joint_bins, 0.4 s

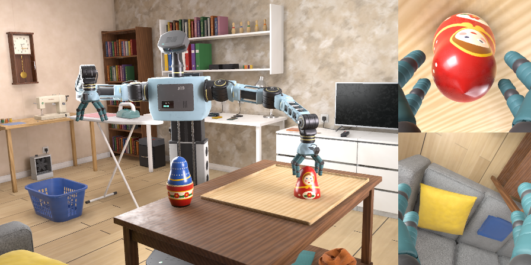R joints 87 78 -64 116 -80 111 130, 392 -337 1105, 0 0 -100, 0 100 0, 112, tips 19 -66 131, 19 66 131, -19 66 131, -19 -66 131. L joints 58 79 -74 52 -85 74 -93, 387 663 868, 0 0 -100, 42 -91 0, 84, tips 19 51 131, 19 -50 131, -19 -50 131, -19 50 131. Torso joints 718. Base. Camera 2094 619 1339, -96 -24 -17, -24 97 -3

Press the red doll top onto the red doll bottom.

128 128 128 128 128 128 128 255 128 128 128 128 128 128 128 128 128 128 128 128 138 125 109 122 136 122 125 194 128 128 128 128 128 128 128 128 128 128 128 128 129 128 128 128
